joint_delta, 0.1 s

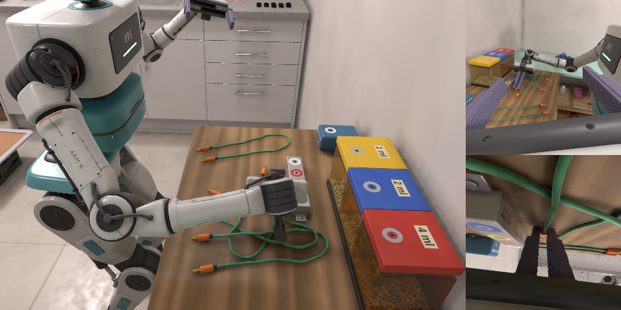R joints 39 33 -25 73 -85 87 -75, 530 -149 17, 1 82 -57, -100 1 0, 12. L joints -8 51 46 115 -37 89 -34, 312 279 306, 19 -98 -7, -95 -20 24, 128. Torso joints 312. Base. Camera 482 -857 603, -7 81 -58, 100 9 1

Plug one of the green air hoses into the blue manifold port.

R507504500510501503515488 B500500500
